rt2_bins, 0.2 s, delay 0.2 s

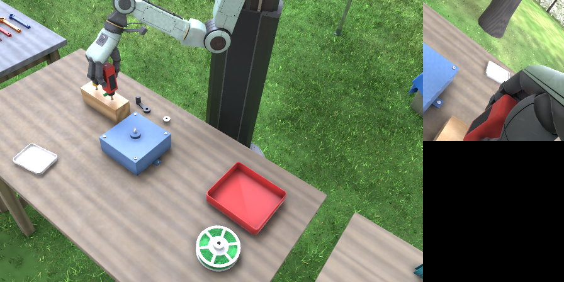R 333 -416 172, 0 0 -100, 91 -42 0, 35, tips 20 29 148, 30 84 150, 7 83 150, -14 50 68. Camera 1288 113 1021, -67 -10 -74, -22 97 7

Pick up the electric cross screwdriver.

0 128 128 128 128 128 128 210 128 128 128 128 128 128 128 128 128 128 128 128
